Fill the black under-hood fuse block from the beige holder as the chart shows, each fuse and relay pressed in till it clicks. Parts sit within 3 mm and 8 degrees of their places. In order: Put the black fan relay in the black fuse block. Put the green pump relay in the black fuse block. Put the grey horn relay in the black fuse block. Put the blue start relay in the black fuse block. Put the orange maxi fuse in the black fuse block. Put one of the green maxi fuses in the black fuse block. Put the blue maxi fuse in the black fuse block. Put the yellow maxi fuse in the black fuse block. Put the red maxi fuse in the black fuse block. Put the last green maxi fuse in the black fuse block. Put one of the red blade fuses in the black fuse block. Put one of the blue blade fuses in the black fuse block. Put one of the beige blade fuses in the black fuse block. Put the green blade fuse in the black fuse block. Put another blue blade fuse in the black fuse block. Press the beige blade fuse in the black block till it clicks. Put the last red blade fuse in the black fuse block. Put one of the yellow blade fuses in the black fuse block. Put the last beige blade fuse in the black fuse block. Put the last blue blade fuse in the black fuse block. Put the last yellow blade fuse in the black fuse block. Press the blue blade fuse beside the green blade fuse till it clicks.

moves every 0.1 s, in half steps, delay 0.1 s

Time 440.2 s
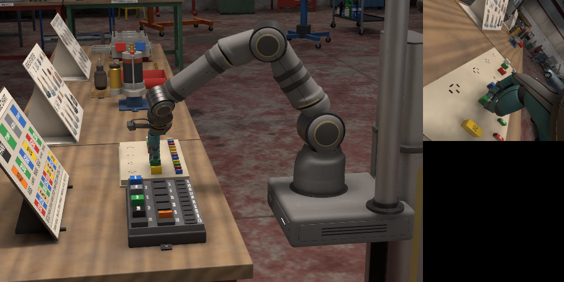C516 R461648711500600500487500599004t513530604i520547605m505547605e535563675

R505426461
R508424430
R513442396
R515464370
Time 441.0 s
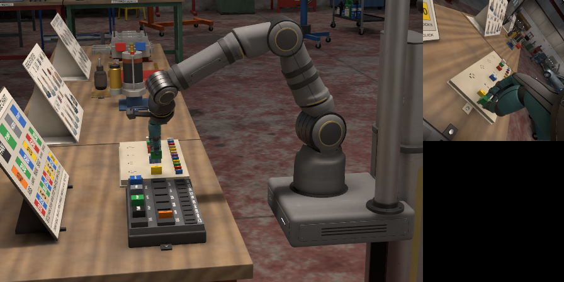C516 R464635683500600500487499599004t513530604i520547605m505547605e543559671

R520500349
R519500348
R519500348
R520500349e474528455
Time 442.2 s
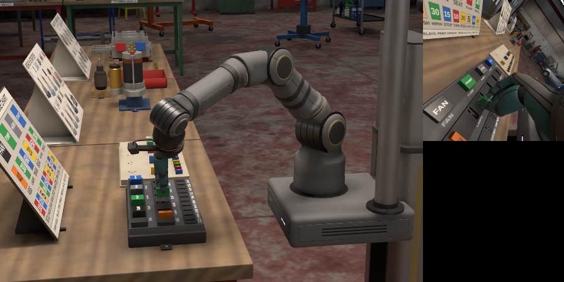C516 R473636619500600501487499599004t513530604i520547605m505547605e534573647

R502522490
R499516498
hold
hold
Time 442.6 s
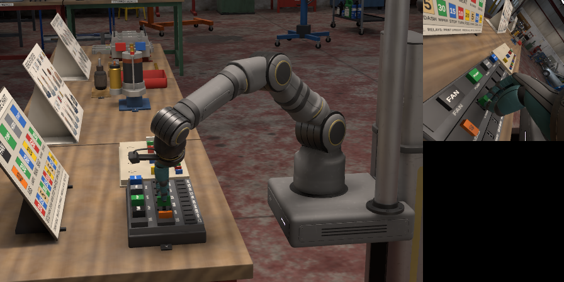C516 R473640616500600501487499599004t513530604i520547605m505547605e533576645

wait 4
R499498503
hold
hold
R499498503
hold
hold
R499500503502502504500
R501500502505504504500
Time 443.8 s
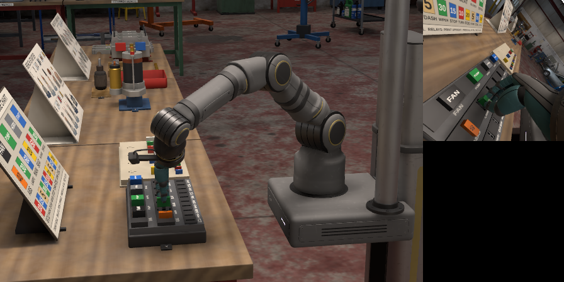C516 R473640616500600500487500599004t513530604i520547605m505547605e533576645

R501506502
R501508502504502503500
hold
hold
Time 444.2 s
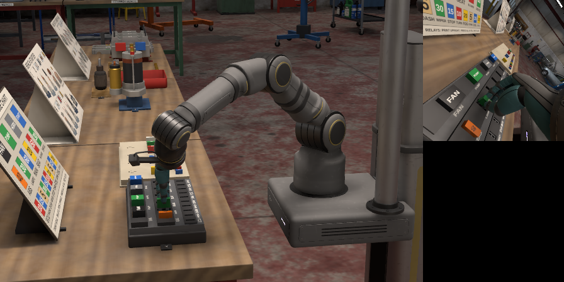C516 R473641616498600503488497599004t513530604i520547605m505547605e533576644

R499502503
hold
hold
hold
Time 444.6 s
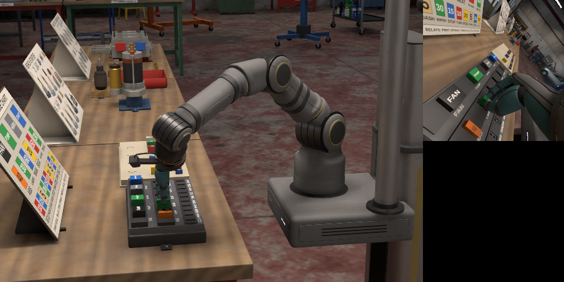C516 R473641616498600503488497599004t513530604i520547605m505547605e533577644

R500502500t502522490i497488495m500490495
R501506497t503528486i496485493m499487493
R501514497
R500522500t504528485i499483492m500486492
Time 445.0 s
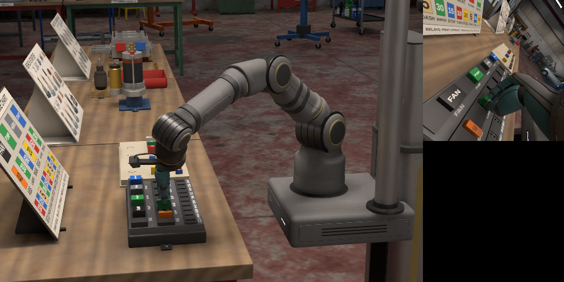C516 R473641616498600503488497599003t511531604i515547605m502547605e533577644

R501528502m504486492
R501532502t506528486
R501530502
R500522500
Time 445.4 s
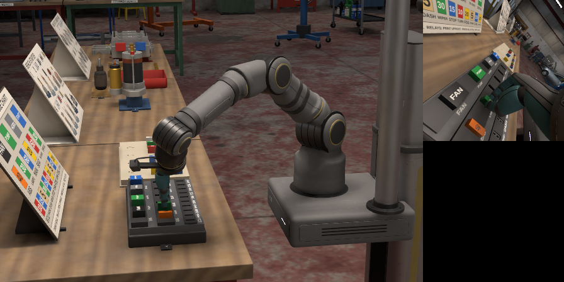C516 R473643616497600503488497599003t511531604i514547605m504547604e533577643

R501506502
R501494502t504528486m500487494
R501492502
hold
